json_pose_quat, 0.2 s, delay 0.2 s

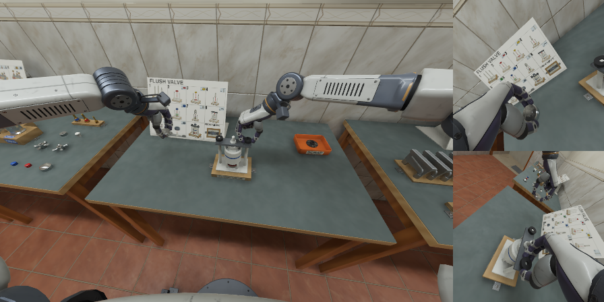R 565 -50 178, -1 -1 -100, 22 97 -1, 21, tips 14 27 124, 24 63 125, 6 62 125, -10 41 57, -21 40 52. L 568 256 202, 0 0 -100, -100 8 0, 34, tips 16 -22 124, 24 -70 126, 7 -71 126, -10 -43 56, -22 -42 51. Base. Head 3 45. Camera 132 4 542, 71 4 -70, 6 -100 0
{"right": {"position": [0.565, -0.050, 0.178], "rotation": [0.003, -0.112, -0.994, 0.004], "gripper": 0.021, "thumb": [0.014, 0.027, 0.124], "index": [0.024, 0.063, 0.125], "middle": [0.006, 0.062, 0.125], "ring": [-0.010, 0.041, 0.057], "little": [-0.021, 0.040, 0.052]}, "left": {"position": [0.568, 0.256, 0.202], "rotation": [0.001, 0.679, -0.734, -0.001], "gripper": 0.034, "thumb": [0.016, -0.022, 0.124], "index": [0.024, -0.070, 0.126], "middle": [0.007, -0.071, 0.126], "ring": [-0.010, -0.043, 0.056], "little": [-0.022, -0.042, 0.051]}, "base": [0.000, 0.000, 0.000], "head": [0.056, 0.781]}

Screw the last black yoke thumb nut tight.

{"right": {"position": [0.563, -0.050, 0.178], "rotation": [0.001, -0.368, -0.930, 0.001], "gripper": 0.006, "thumb": [0.017, 0.036, 0.122], "index": [0.023, 0.057, 0.123], "middle": [0.006, 0.055, 0.122], "ring": [-0.010, 0.043, 0.056], "little": [-0.021, 0.041, 0.051]}, "left": {"position": [0.567, 0.256, 0.202], "rotation": [0.001, 0.679, -0.734, -0.002], "gripper": 0.019, "thumb": [0.016, -0.030, 0.123], "index": [0.022, -0.067, 0.125], "middle": [0.007, -0.067, 0.125], "ring": [-0.011, -0.043, 0.056], "little": [-0.021, -0.041, 0.052]}, "head": [0.054, 0.781]}
